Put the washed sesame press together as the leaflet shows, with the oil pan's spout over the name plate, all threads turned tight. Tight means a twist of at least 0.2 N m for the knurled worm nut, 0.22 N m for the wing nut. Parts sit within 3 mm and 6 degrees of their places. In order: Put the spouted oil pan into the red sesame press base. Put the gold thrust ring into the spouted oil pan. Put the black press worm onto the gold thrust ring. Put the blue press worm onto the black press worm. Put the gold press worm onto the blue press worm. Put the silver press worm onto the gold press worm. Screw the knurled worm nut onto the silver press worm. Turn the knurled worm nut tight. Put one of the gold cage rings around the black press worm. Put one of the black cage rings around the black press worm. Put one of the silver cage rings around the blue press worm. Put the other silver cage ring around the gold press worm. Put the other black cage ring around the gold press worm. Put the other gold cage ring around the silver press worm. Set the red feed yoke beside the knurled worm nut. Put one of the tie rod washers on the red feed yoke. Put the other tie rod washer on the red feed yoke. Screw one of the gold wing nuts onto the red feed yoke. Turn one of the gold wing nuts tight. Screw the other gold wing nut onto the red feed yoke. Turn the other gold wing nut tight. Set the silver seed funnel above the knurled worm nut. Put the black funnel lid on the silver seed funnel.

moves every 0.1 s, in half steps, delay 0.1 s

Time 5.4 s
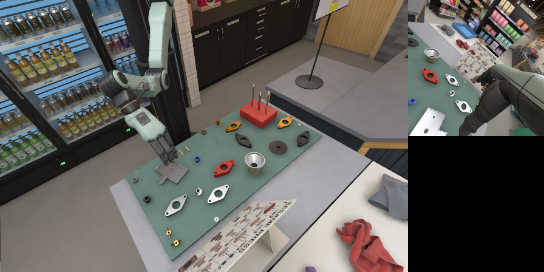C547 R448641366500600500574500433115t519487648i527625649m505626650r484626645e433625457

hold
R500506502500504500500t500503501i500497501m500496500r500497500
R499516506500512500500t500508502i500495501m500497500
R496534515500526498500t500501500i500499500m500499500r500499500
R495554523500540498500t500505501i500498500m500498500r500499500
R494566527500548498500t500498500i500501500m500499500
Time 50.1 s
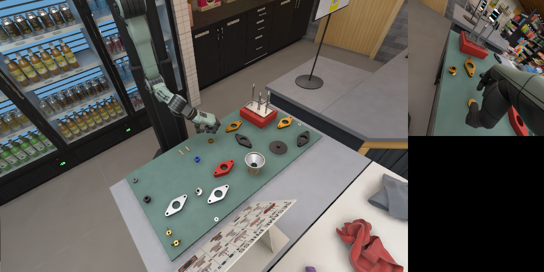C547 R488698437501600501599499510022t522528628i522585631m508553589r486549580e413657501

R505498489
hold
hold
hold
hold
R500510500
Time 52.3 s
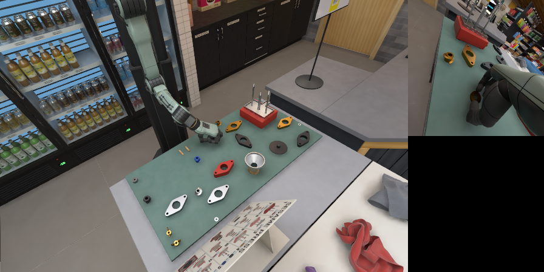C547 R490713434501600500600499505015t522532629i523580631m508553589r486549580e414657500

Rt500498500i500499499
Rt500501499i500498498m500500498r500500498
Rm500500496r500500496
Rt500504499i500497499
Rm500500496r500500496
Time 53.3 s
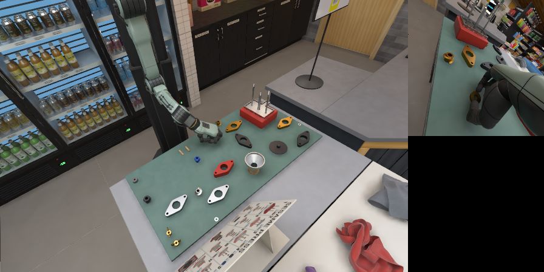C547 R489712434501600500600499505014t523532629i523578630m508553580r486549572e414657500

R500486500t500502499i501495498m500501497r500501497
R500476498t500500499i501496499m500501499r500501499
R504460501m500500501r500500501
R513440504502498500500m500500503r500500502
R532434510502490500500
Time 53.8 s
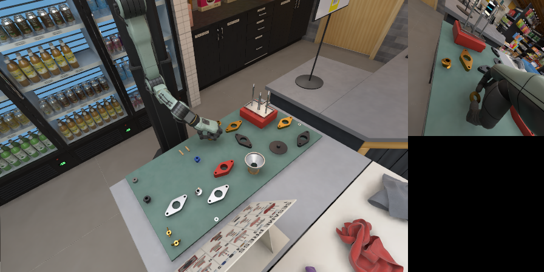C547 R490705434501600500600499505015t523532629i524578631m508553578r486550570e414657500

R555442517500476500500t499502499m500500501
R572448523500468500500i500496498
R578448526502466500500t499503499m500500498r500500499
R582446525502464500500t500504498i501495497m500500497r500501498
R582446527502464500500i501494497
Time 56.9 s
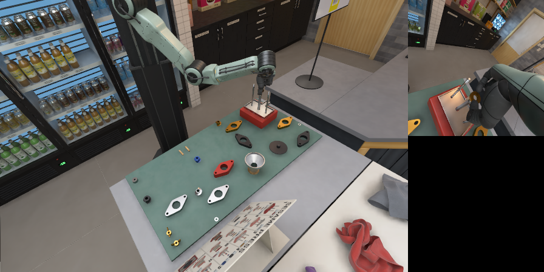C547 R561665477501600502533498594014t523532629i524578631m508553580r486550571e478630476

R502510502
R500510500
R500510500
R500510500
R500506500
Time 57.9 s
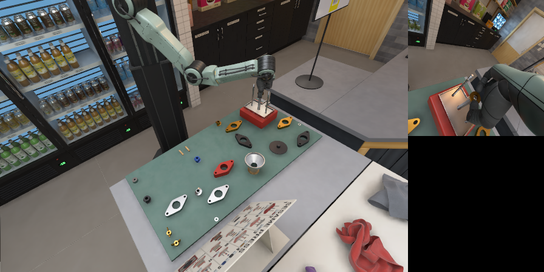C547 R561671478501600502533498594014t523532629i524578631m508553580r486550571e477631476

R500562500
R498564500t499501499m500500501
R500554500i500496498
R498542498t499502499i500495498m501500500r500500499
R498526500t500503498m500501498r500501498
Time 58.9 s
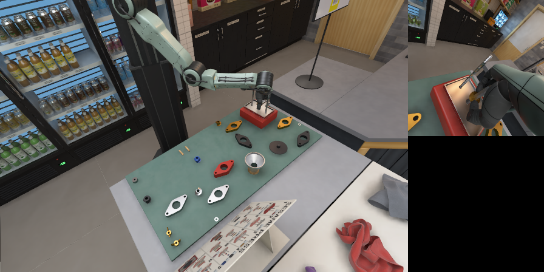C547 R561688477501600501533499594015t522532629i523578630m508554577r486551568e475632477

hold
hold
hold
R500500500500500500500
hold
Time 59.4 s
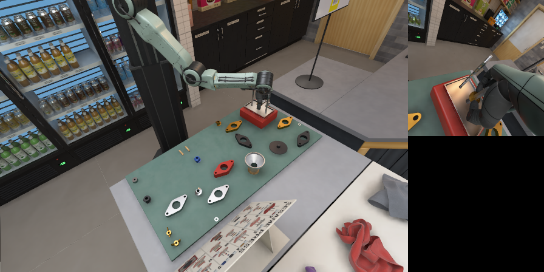C547 R561688477501600500533499594015t523532629i523578630m508554576r486551568e475633477

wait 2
Rr500500499
Rt500502499i501497499
Rt500499500i500500501r500500501
Ri500501500r500500501
Rt500499500
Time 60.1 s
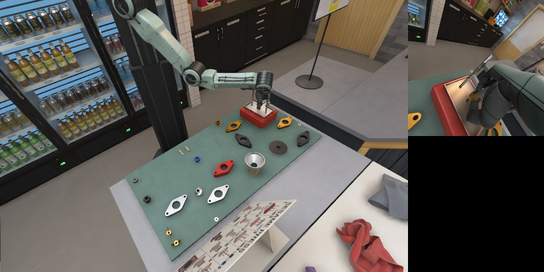C547 R561688477501600500533500594015t523532629i524578631m508554576r486551568e475633477

Rt500498500i500502499
Rt500498500i499502500
Rt500496500i499504500
Rt500498500
hold
Ri500501500
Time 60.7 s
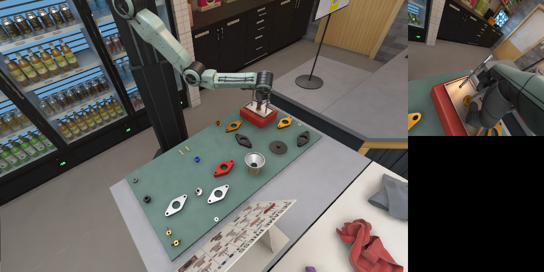C547 R561688477501600500533499594021t523528629i523582630m508554576r486551568e475633477

R498494500502500502500
R496482501
R498460498
R498434500
R498414500
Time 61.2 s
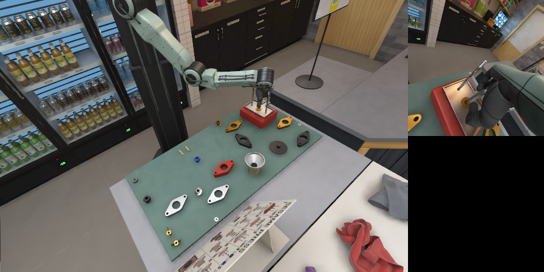C547 R561682477501600501533499594022t523528629i523583630m508554576r486551568e475632477

R498406500i500501500m500499505r500499504
R500408500m500498508r500498507
R502416500t500500499m500498509r500497508
R502432500m500500507r500499506
R500454500m500501505r500499504
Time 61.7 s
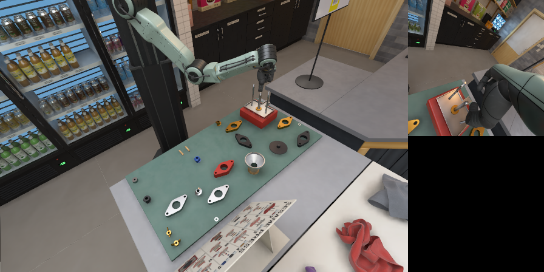C547 R561657477501600501533499594021t523528629i523584630m508552585r487549576e479629475

R498476500m500501503
Rt500501500m500500502r500500502
hold
hold
hold
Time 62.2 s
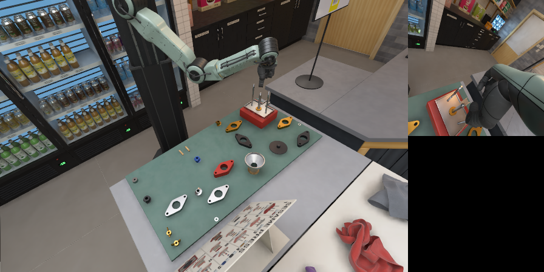C547 R561653477501600501533499594021t523529628i523584630m508552589r486549580e481627475

Rt500499502i500502503m500500501
Rt500492511i500511513m499502516
Rt501478519i501526519m498517541
Rt499468516i506534513m499552554
Rt498470507i507523505m501567540
Rt497482500i506509500m502545517
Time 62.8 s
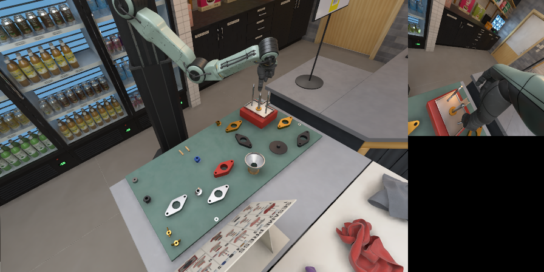C547 R561653477501600501533499594082t522501649i526618650m506586643r486549580e481627475

Rt498493499i503504499m502526501
Rt499496499
Rm500507499
hold
R498500498502502500500t500507501i500495501m500497500
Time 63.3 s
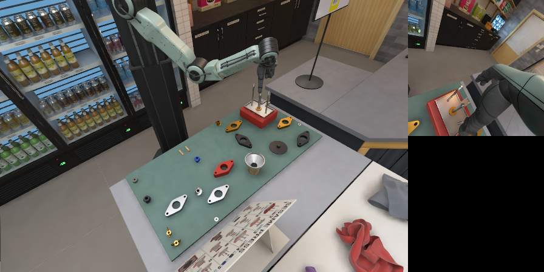C547 R561653477501600501533499594115t520487647i530625649m508626650r486549580e481627475

R491500493502506500500t500511501i500492501m500493500
R482500482500512500500t499513501i500489500m500490500
R461502465500520500500t499511500i500490500m500489500
R441508449502526500500t500510500i500490500m500489500
R436512446502528500500t500510500i500490500m500490500
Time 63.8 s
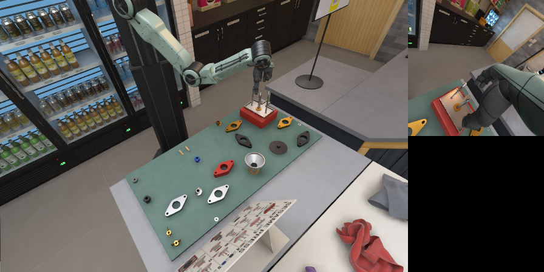C547 R555653472501600502544498590090t519503649i530611650m508613649r486549580e476631473

R436516446502528500500t500511500i500490500m500490500
R432520440502526500500t500511500i500490500m500490500
R427522435500524500500t500511500i500490500m500489500
R425522433500524500500t500510500i500489500m500489500
R425524433500524502500t500507500i500495500m500489500
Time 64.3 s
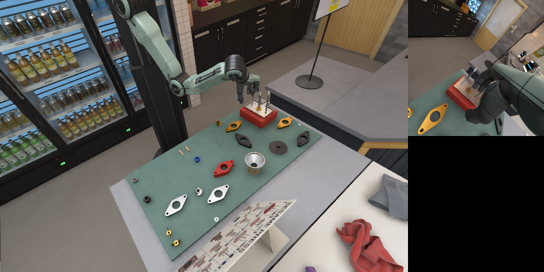C547 R535658455503600503566496575056t519520649i530594650m508596650r486549580e457642471

R425524435500524502500t500501500i500495500m500495500
R425524435500524500500t500502500i500497500m500496500
R425524433500524500500t500501500i500498500m500499500r500500499
R425524433500524500500t500506499i500497499m500497499r500500497
R425522433500524500500t500501500i500499500m500499500r500499500
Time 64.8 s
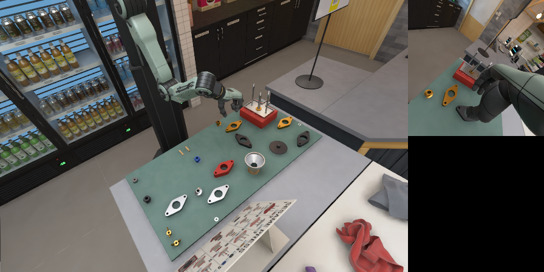C547 R514664436505600503582494558044t519525649i530587650m508588650r486549579e441648470

R427522433500524500500t500502500i500498500m500499500r500500501
R427524433500524502500t500498501i501501501m500500501
R425524433500524502500t500499500
R425524433500524500500i500501500
R425524433500524500500
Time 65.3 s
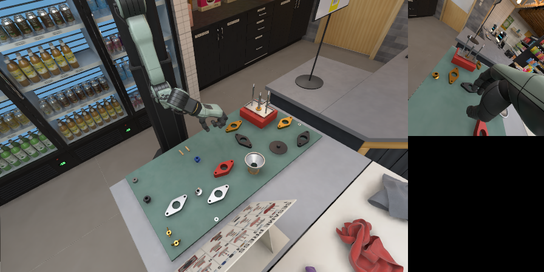C547 R493671418507600503593493537042t519526649i531587650m508586650r486549580e429651470

R425522433500524500500
R425522433500524502500
R427524433500524502500
R426524431498524500500
R425522433498524500500
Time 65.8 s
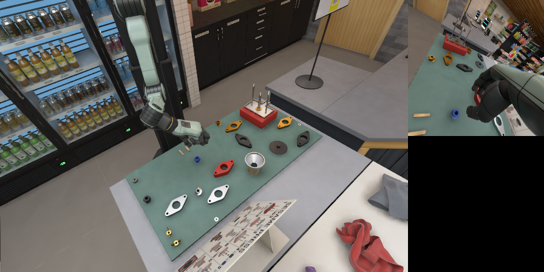C547 R472677400508600503599491514042t519526648i530587650m508586650r486549580e421651468

R425522433500524500500
R425524433500524502500
R424524431500524502500
R424522431500524500500
R427522433498526500500
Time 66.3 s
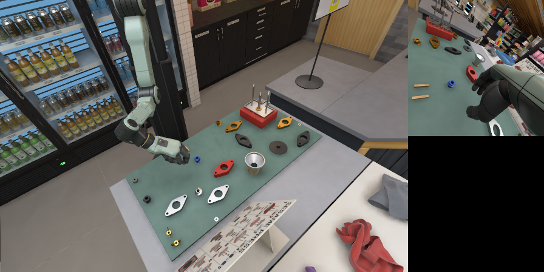C547 R451684381510599502599491491042t519526648i530587650m508586650r486549580e415649462

R427522433498526500500
R425522433500524500500
R424522431500524502500
R427522433498524502500
R429520437498524500500
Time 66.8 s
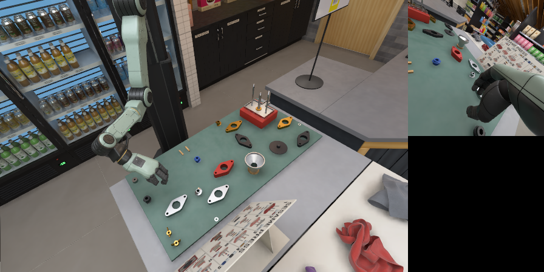C547 R430690362511599501594490467042t519526648i530587650m508586650r486549580e407644453

R436518444500522500500
R454512458498516502500
R472508473498508502500
R490502487498504500500
R499500496
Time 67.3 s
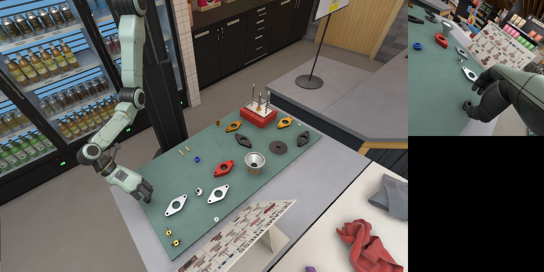C547 R417694351511599500588490454042t519526648i530587650m508586650r486549580e401639444

hold
hold
hold
R500512498
R499526496
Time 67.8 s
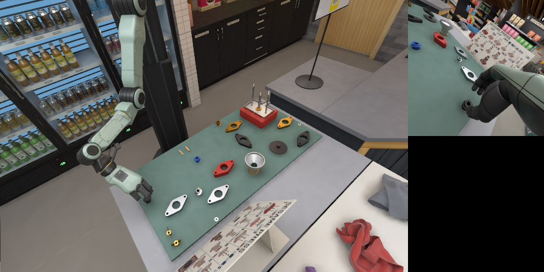C547 R417694350511599499588490453042t519526648i530587650m508586650r486549580e401639445

R500542498
R498550498500500502500
R498542498
R500526498
R500512500
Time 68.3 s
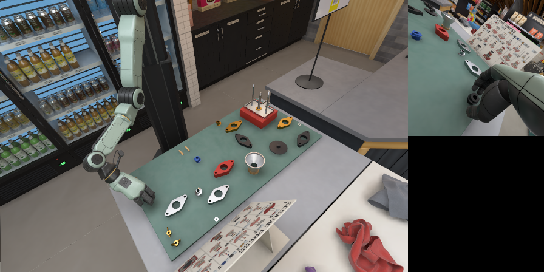C547 R416706350511599499588490453042t519526648i530587650m508586650r486549580e400637443

hold
hold
Rt500501500i500498500m500498500
Rt500504500i500495500m500495500
Rm500495500
Rt500504500i500495500m500495500
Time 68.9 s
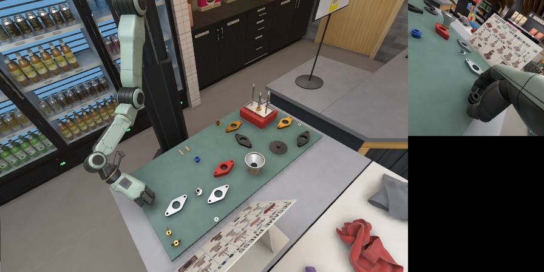C547 R416706350510599499588490453036t519528648i530583650m508583650r486549580e400637442

Rt500503500i500495500m500495500
Rt500503500i500495500m500495500
Rt500504500i500495500m500500499
Rt500504500i500495500m500502500
Rt500504500i500499500
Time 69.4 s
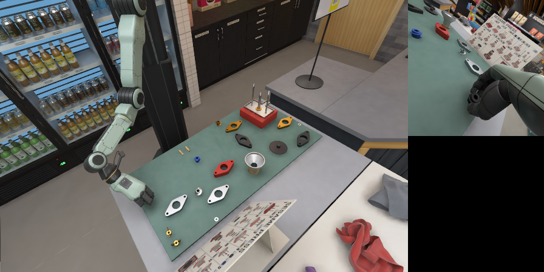C547 R416706350510599499588490453026t520533649i531577650m508578650r486549580e400637442

Rt500502500i500498499m500498500
Rt500505499i499496499m500495499r500500498
Rt501508497i499494498m500494498r500500496
hold
Rt501508498m500496499r500500496
Rr500500497
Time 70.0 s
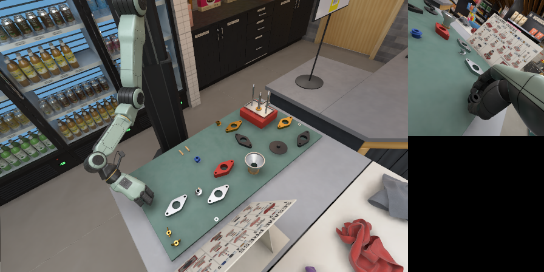C547 R416707350510599499588490453023t520534648i531576650m508576649r486549576e400637442

Rr500500497
Rr500501497
R500498500
R502486500m500497499r500501497
R504468503
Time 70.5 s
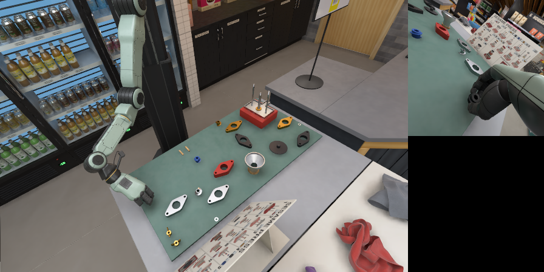C547 R416706350510599499588490453023t520534648i531575650m508576650r486549571e400637442

R514448512r500501497
R527434525500496500500
R544446541500486500500t501510498i499494499m500496499r500502498
R557466549500476500500t501511498
R568478558502472500500i499493498m500495498
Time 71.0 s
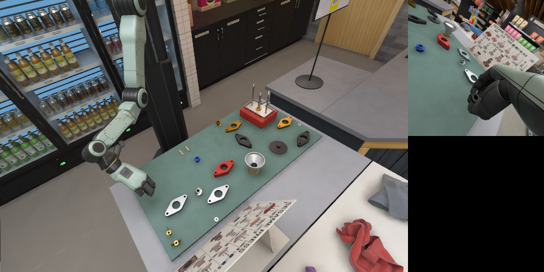C547 R422693355510600499590490457022t520534648i531576650m508576650r486551567e403642448

R575478563502474498500
R575476567502474498500t501511497
R575476567502474500500t501512497
R577478566502474500500
R577478566502474498500
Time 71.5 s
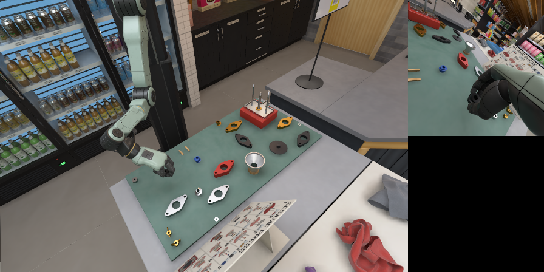C547 R442686372509600501598491481022t520534649i531575650m508575649r486552567e411647457

R577478566502476498500
R577478566502476500500
R575476567502474500500
R575478567502474498500
R577478566502474498500
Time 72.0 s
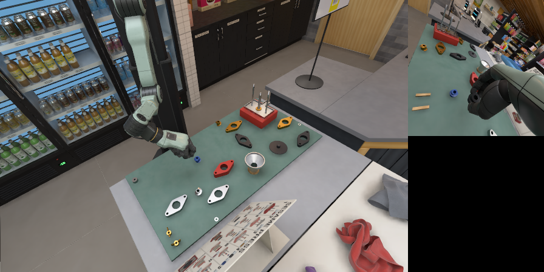C547 R463680391508600503600491504022t520534649i531575650m508575649r486552567e418650464

R577476566502474500500
R575476567502476500500
R577478566502476498500
R577478566502474498500
R575476567502474498500
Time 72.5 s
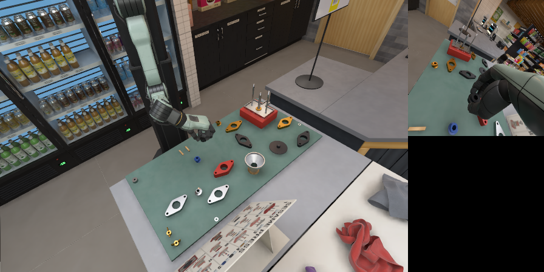C547 R484674409507600505596492528022t520534649i531575650m508575649r486552567e425651468

R575476567502476498500
R577476566502476500500
R577476566502474500500
R577476564502474498500
R577476564502476498500
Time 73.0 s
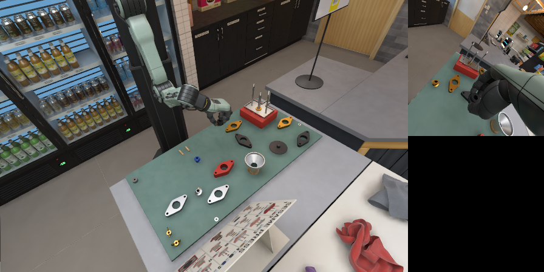C547 R505667428505600507586492550022t520534649i531575650m508575649r486552567e435649469

R575476567502476500500
R575476567500476500500
R577476566500476498500
R577476566502476498500
R575476565502476498500
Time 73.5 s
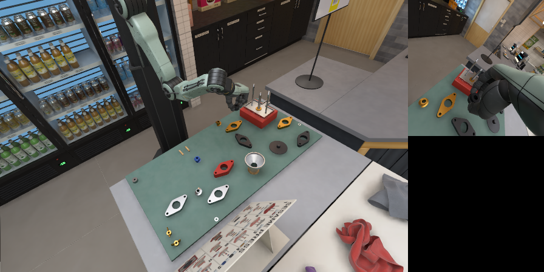C547 R526661447503600508572492569022t520534649i531575650m508575649r486552567e449645469

R575474565502476498500
R575476565502474498500
R568482560500472500500
R561492552500472500500
R561506552502474498500
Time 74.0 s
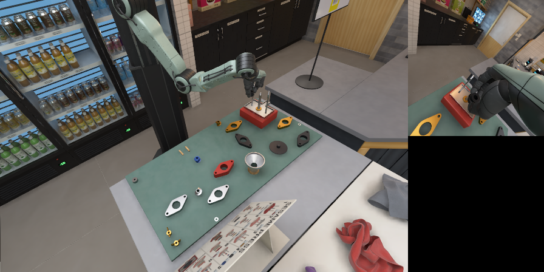C547 R546655465501600509553492585022t520534649i531575650m508575649r486552567e467636470

R559518551502474498500
R541518539500480498500
R523514521500488498500
R509506507500494498500
hold
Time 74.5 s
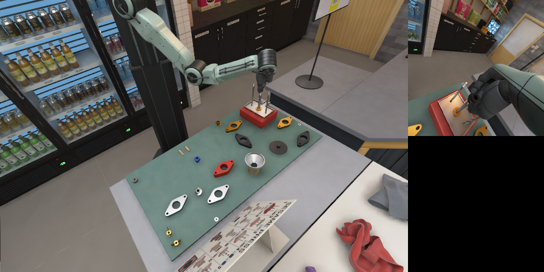C547 R559659476499600509534492594022t520534649i531575650m508575649r486552567e479628473

hold
R500500500
hold
hold
hold
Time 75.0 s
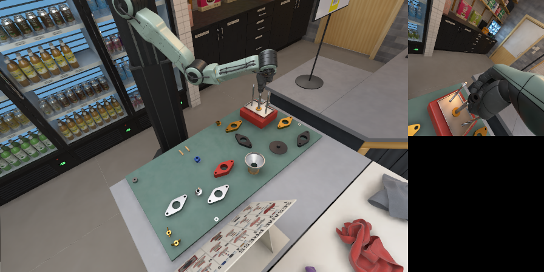C547 R560659476499600509533492594022t520534649i531575650m508575649r486552567e479628473

hold
hold
R500502500500498500500
R500504502498494500500
R503506504498492500500
